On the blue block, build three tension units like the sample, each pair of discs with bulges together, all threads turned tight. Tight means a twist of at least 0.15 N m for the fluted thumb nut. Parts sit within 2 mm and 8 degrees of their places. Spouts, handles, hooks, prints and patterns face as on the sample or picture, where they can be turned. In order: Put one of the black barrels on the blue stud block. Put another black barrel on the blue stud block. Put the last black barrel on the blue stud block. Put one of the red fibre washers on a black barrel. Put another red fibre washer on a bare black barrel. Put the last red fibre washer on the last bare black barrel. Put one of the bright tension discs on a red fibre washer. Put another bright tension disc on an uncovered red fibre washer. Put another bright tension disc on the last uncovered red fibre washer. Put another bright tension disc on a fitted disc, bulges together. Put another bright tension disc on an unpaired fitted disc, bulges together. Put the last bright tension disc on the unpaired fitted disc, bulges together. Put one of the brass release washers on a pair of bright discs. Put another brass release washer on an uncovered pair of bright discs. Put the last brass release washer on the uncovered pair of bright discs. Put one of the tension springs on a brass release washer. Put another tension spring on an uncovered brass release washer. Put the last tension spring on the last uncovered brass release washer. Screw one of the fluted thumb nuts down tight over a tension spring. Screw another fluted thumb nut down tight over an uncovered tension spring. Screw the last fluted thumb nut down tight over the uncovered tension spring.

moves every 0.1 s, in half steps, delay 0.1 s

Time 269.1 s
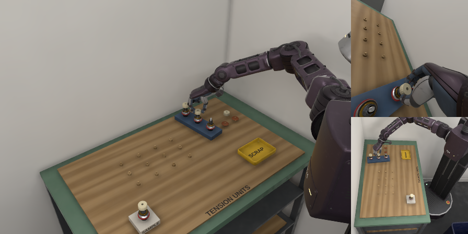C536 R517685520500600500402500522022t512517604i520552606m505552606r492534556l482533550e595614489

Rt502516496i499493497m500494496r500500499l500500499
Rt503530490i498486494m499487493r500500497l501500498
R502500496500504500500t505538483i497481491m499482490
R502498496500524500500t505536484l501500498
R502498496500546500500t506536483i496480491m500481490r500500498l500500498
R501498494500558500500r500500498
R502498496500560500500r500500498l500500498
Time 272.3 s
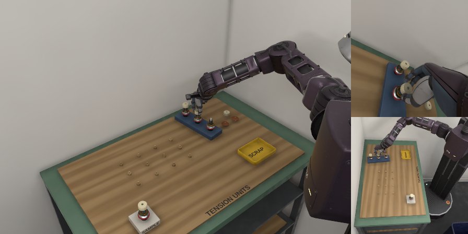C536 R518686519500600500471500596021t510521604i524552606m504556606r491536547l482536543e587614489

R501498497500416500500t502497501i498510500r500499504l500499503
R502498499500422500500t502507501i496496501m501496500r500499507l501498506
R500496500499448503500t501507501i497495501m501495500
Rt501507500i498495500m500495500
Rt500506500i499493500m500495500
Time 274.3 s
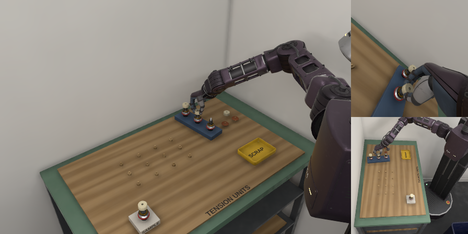C536 R517686518499600500444499583016t506525604i519550605m506557605r492534550l482534545e592613489

Rt516537480m500478489
hold
R503498501500504500500
R501498502500524500500i495483492m505482491r500501499
R501498502500542500500
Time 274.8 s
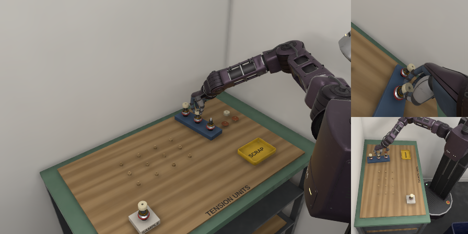C536 R518686519499600500448499586013t507526604i522550605m499553604r492535548l482535543e592614489

R501498497500490500500
Rt515536480i494482491m501480490
hold
Rt514535481i494479490
R499500498
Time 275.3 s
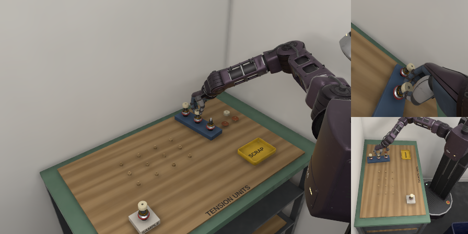C536 R518686519499600500448499586015t509526604i522552605m503556605r492536547l482535543e592614489

Rt508520493i497489496m501489495
R502498499t500501500i501500500m501500500
Rt500498500i501502500m500502500
R500498500t501496500i501504500m500504500
Rt503489500i501511500m500510500r500500501l500500501
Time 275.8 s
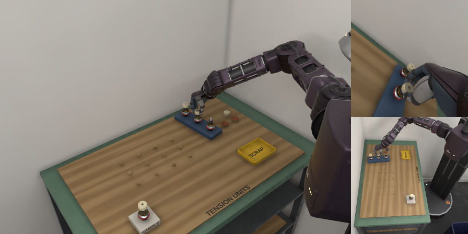C536 R518686519499600500448500586018t508524604i522553606m503557606r492536547l482535543e592614489

Rt504488500i500513500m501511500r500497503l501498502
Rt504491500i498509500m502505500r500498505l501498505
Rt502497501i498503500m502499500r500499503l500499503
Rt501501501i498499500r500500502l500500502
Rr500500502l500500501
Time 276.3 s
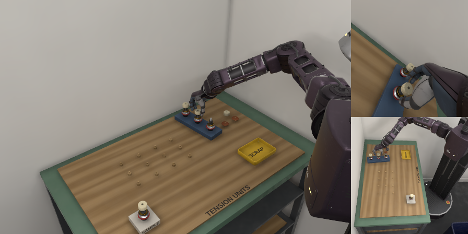C536 R518686519499600500449500586041t512513604i521566606m505566606r492534551l482533547e592614489

hold
Rl500500501
R502498499r500500502l500500501
Rl500500501
R501496502r500500502l500500501
Rl500500501
R500488500500502500500l501500501
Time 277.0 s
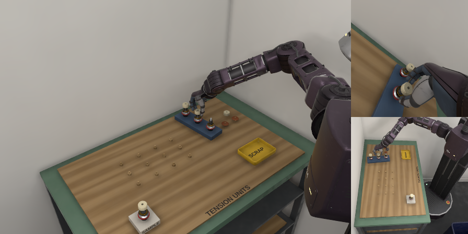C536 R518685519499600500449500586037t512514605i520564606m505564606r492534555l482533549e592614489

R501474497500508500500
R506462506500516500500
R513458520500520500500l500500501
R525470544500526500500
R541494562500532500500
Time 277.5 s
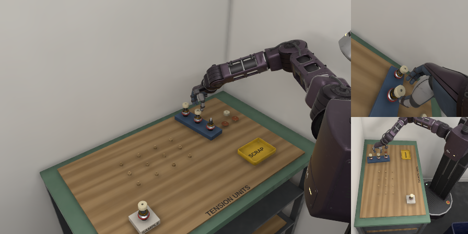C536 R519679521499600500457500590037t512514605i520564606m505564606r492534555l482533550e593613489

R560518571502538499500t500502500i500498500m500499500
R575530564502540499500
R586536548502540499500
R595540533500540500500
R590542517500536500500
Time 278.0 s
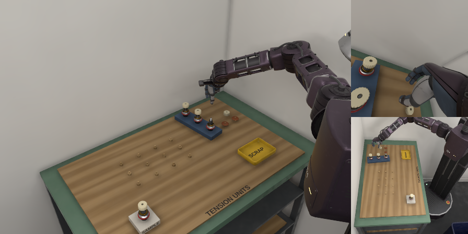C536 R534683537500600500487500599035t512516605i520563606m505563606r492534555l482533550e597614489

R576542505500532500500
R553540498501526497500
R527534495501522497500
R510524496502514499500
R502510496500506500500
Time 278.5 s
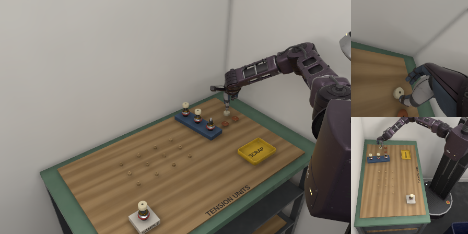C536 R551693540500600500514500599034t512516605i520562606m505563606r492534555l482533550e601616489

R502502499500502500500
hold
R501498497
hold
hold
R499498498
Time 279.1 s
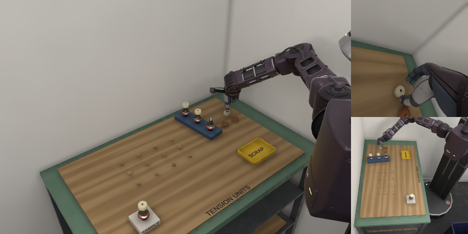C536 R551695540500600500517500599034t512516605i520562606m505563606r492534555l482533550e600616489

hold
R499506498
R499522498
R499532498
R499532498
R499524498t500506500i500494500m500494500
R501512497
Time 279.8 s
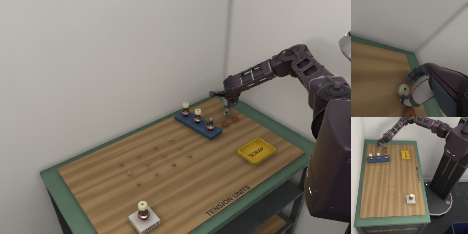C536 R551700540500600500517500599034t512516605i520562606m505563606r492534555l482533550e597617489

R501504497t500506500i500494500m500494500
Rt500506500i500494500m500494500
R501500497t500506500i500494500m500494500
Rt500502499i500498499m500499499
Rt501507498i500498499m500498499l500500499
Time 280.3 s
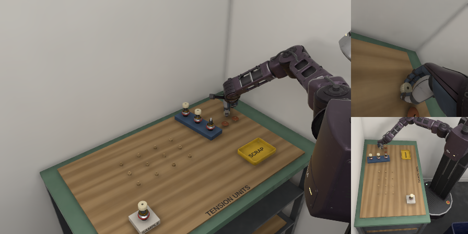C536 R551702540500600501517500599021t512522605i520555606m505555606r492534555l482533550e596618489

Rt501512496i499496498m500496497r500500498l500500498
R499500498t501513497m500495498l501500498
Rt501512497i499494499m500494498r500500497l501500498
Rl501500498
Rr500500498
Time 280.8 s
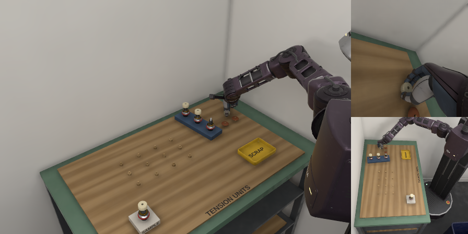C536 R551702540500600500517500599019t512524605i520555606m505556605r492534553l483533548e595618489

Ri499494498r500500498l500500498
hold
R499500498r500500498l500500498
hold
Rr500500498l500501498
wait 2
R498482497500494500500r500501499l500501499
R493462493500488500500
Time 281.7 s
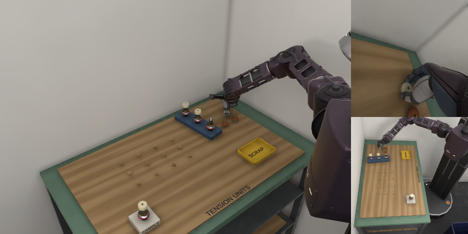C536 R551702540500600501517500599019t512524605i520554605m505555605r492533549l482534544e595618489

R482440474500480500500
R467430450500474500500
R456432428500468500500r499501499
R450440418500466500500
R444446413500464500500
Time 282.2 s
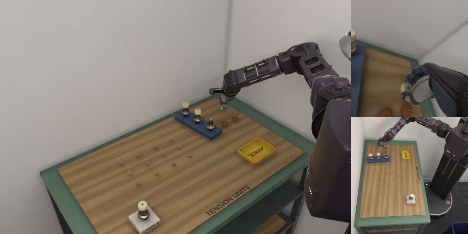C536 R545689531500600501498499600019t512524605i520554605m505555605r492534548l482535543e604615488

R444452413500466500500
R449470417499466498500
R455488427497468499500
R467506450498474501500
R480516472498480501500
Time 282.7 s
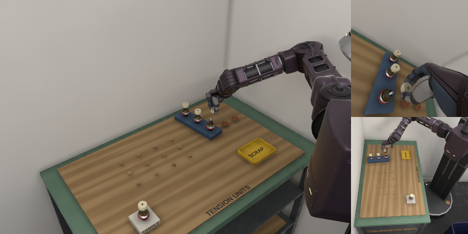C536 R532679511500600501469500595019t512524605i520554605m505555605r491535547l482535543e605614488

R494514487
R499506494500496500500
hold
hold
hold
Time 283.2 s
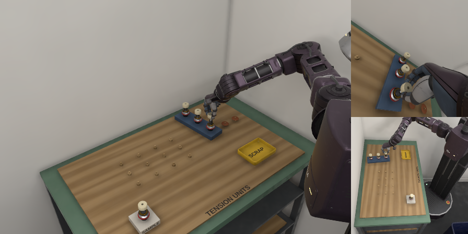C536 R530682507500600500460500592019t512524605i520554605m505555605r491535547l482535543e604614488

Rt502515496i499493498m500493497r500501500
R501502497t502516495m500492497
R501504497
R501508497
R499508498
R499510498
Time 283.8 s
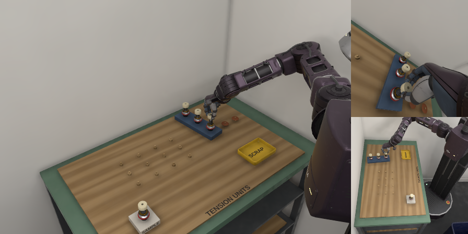C536 R530683507500600500460500592018t513524604i520554605m506555605r491536547l482535543e603614488

R501510497
R501510497
R499506498m499492497
Ri499493498
R499500498
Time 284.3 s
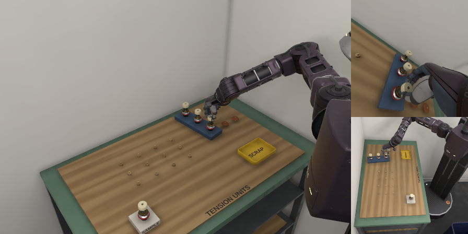C536 R530685507500600500460500592018t513524604i520554605m505555605r491536547l482535543e603615488

hold
hold
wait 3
R500500500500524500500
R500500500500548500500
R499500498500562500500
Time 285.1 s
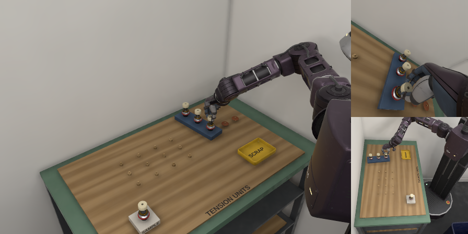C536 R530685507500600500470500595018t513524604i520554605m505555605r491536547l482535543e602615489

R499500498500558500500
R499500498500538500500
hold
hold
hold
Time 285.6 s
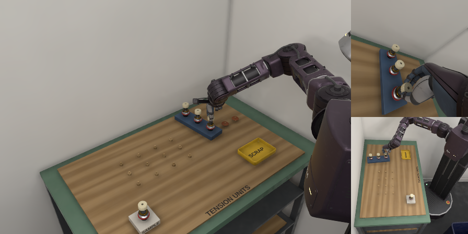C536 R530685507500600500502500600018t512524604i520554605m505555605r491536547l482535543e593616489

Rt501508498i499496499m500496499
R501500502t499500500i500499500m500499500
R502500511t500498500i500502500m500502500
R500500519t500496500i500505500m500505500
R490500525t501493499i500511500m500510500r500500501l500500501
R479500527t501496499m500508500r500499504l500499503
R479502531t502500499r500499503
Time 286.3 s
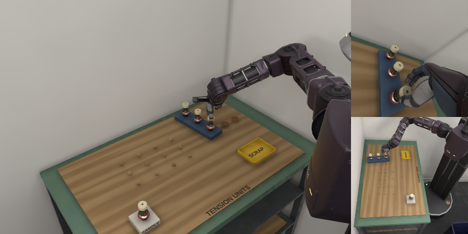C536 R529685510500600500502500600034t511512605i520558605m505560605r491536548l482535543e593616489

R492500536t502505499r500499505l500499504
R514500534t501508500r500499504
R531498523t499508500r500499504
R540498504t496508500r500500502l500500501
R540500485t493505500r500500502l500500501
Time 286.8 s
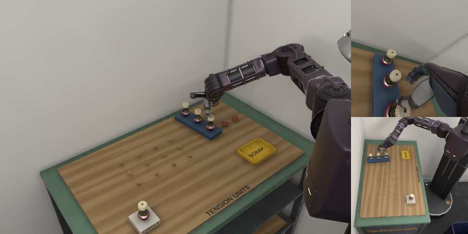C536 R529685517500600500502500600039t519513604i520564605m505565605r492534554l481534548e592616489

R527500467t492500500r500500501
R507500458t493495500l501500501
R486500462t496493500
R469500472t499491501
R463500493t502493501
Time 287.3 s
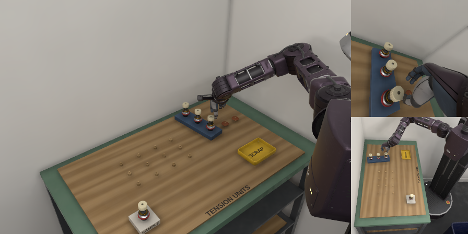C536 R534685512500600500502500600033t508519603i520564605m505565605r492534556l482533549e597616489

R462500511500500500500t506495501l500499501
R473500528t508499501
R490500537t510505501
R512500535t507510501
R530498526t503512500
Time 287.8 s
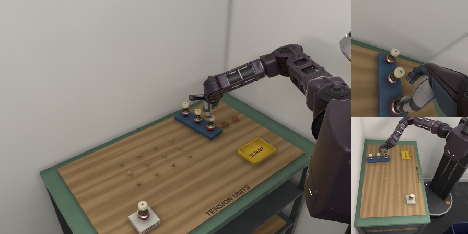C536 R527685514500600500502500600048t513504604i520564605m505565605r492534556l482533550e590617489

R539498506t499512500
R538500486t495508499
R527500467t493502500
R510500459t491496500
R488500461t493491501
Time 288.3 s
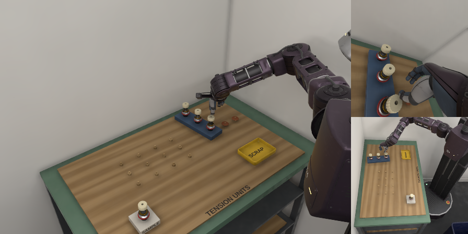C536 R534685516500600500503500600027t517525603i520564605m505565605r492534556l482533550e597616489

R469500469t496488501e471500502
R460500489t500488501e461498501
R459500509t505490501
R472500527t509496501
R488500538t510503501
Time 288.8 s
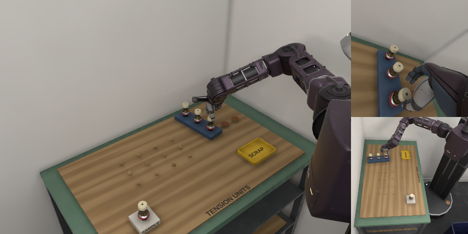C536 R529685511500600500502500600044t504508603i520564605m505565605r492534556l482533550e591616489

R510500536t508508501
R530500526t504511501
R539498506t499512500
R539498488t495509500
R528500469t491504500
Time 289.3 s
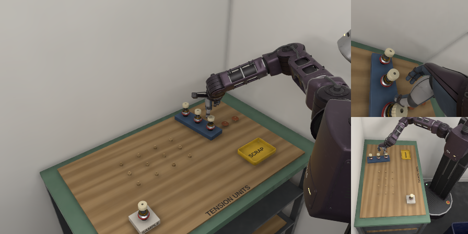C536 R531685517500600500503500600034t522518604i520564605m505565605r492534556l482533550e595615489

R512500458t491497501
R488502458t491492501
R471502468t495487501
R473500479t499487501
Rt505488501
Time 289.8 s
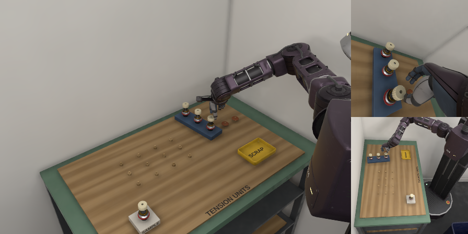C536 R533686511500600500503500600031t506521603i520564605m505565605r492534556l482533550e595616489

R493500497t507494501
Rt505499500
Rt503503500
hold
R497498499t501504500
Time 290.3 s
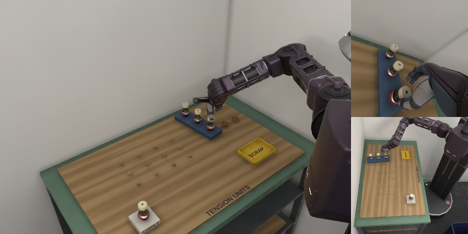C536 R530686510500600500502500600041t512511605i520564605m505565605r492534556l482533550e593616489

R485498507
R476498517t501504500
R481498530t502506500
R495500538t502508500
R515500536t500509499
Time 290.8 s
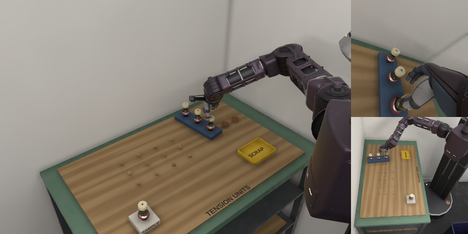C536 R527686514500600500502500600043t514509605i520564605m505565605r492534556l482533550e590616489

R531498523t498509499
R539498502
R539498483t495502500
R522498467t497499500
R504500460t497495500
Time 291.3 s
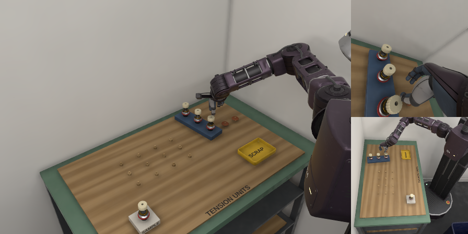C536 R534686516500600500502500600031t513521604i520564605m505565605r492534556l482533550e596616489

R483500466t500494500
R472500473t502492501
R473500484t504492501
Rt507494501
Rt507498501
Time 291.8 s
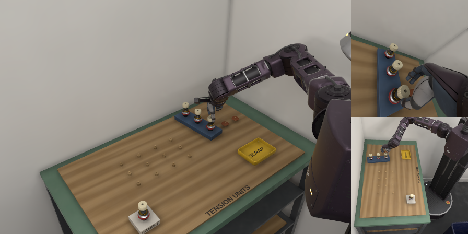C536 R531686509500600500502500600040t509512604i520564605m505565605r492534556l482533550e594616489

Rt505500501
Rt501502500
Rt499503500
R497498499
R486498508t498503500
R477498519t498504499
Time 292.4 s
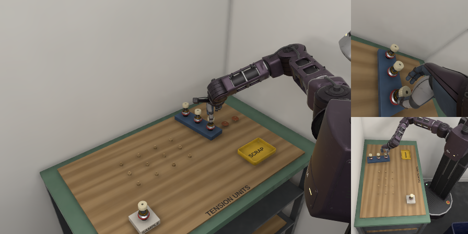C536 R530686510500600500502500600041t514511605i520564605m505565605r492534556l482533550e593616489

R482498532
R497500537t500508499
R518500533t500509499
R534500521t498509499
R540498501t496506500
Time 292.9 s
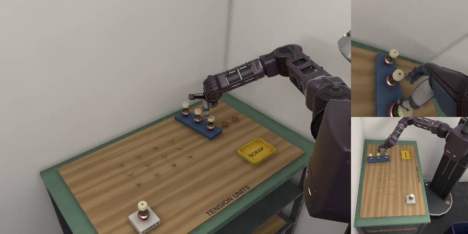C536 R527686516500600500502500600039t515513604i520564605m505565605r492534556l482533550e591617489

R539498483
R523498484t497499501
R508500490t498496501
Rt500495500
Rt501496500
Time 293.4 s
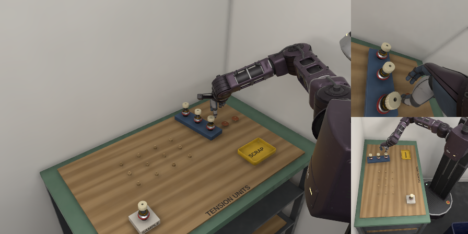C536 R534686516500600500502500600034t511518604i520564605m505565605r492534556l482533550e597616489

Rt502497500
R501498490t502497500
R499498475
R489498467t502496500
R476500468
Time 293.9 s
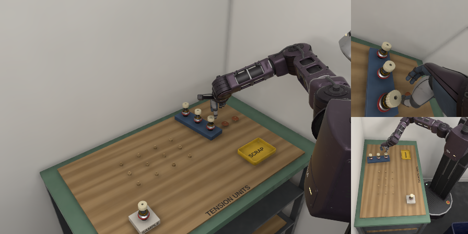C536 R535686514500600500502500600035t511517604i520564605m505565605r492534556l482533550e597616489

R471500476t503495501
Rt506496501e482496502
hold
Rt504500500
Rt503501500
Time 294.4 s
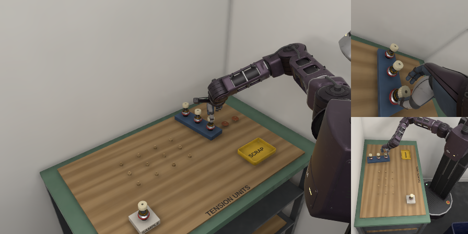C536 R530686510500600500502500600041t513511605i520564605m505565605r492534556l482533550e593616489

Rt502502500
Rt501503500
R499498498500492500500t499506500i499498500m500498500
R499500498500478500500t499518497i499492499m500492498r500500498l500501498
R499500498500466500500t501532491i498485497m500486495l501500498
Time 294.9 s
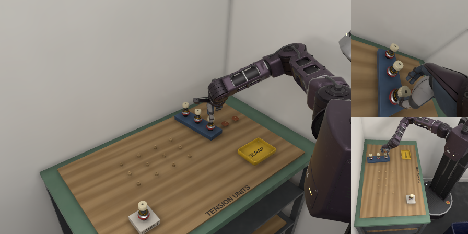C536 R531686510500600500500500600041t514511605i520564605m505565605r492534556l482533550e594616489

R502500499500462500500t502537487i498483496m500484494r500500497l501500498
R502498503500460500500t498501500i501505501m500505502r500500501l500500501
R502498508500462500500i502511502
R500498504500460500500t497494501i502512502m500512504
R499500498502460499500i501505501m500505501
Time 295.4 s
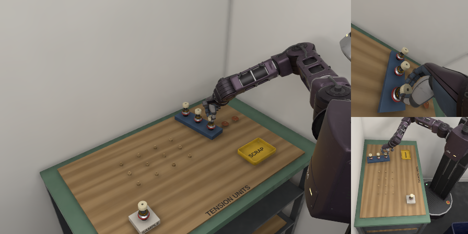C536 R530686509500600499469501595029t514517604i519558605m505559604r492534555l482533549e601615489

R500498496501460502500i500501500m500501500
R499498494501460502500t498501500
R500498496500460500500t500502500
R500500496500460500500
R500500496500460500500
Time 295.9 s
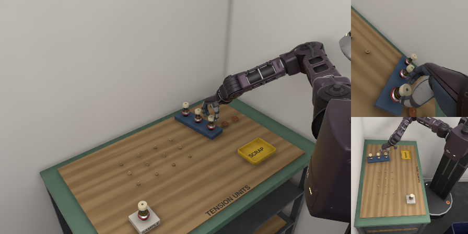C536 R530686509500600500438500579036t511515605i520563605m505563605r492534555l482533550e607614488

R499498494500460500500t501501500
R499498494500460500500
R500498496500460500500
R500500496500460500500
R500500496500460500500
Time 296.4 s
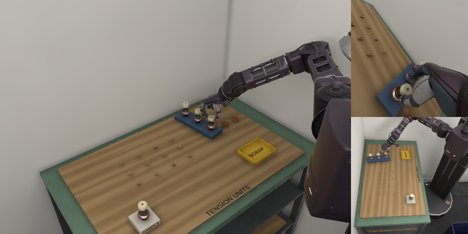C536 R530686508500600500415500552034t512516605i520563605m505563605r492534555l482533550e611614487

R500498496500460500500
R500498496500460500500
R501500494500460500500
R501500497500462500500
R500498496500462500500
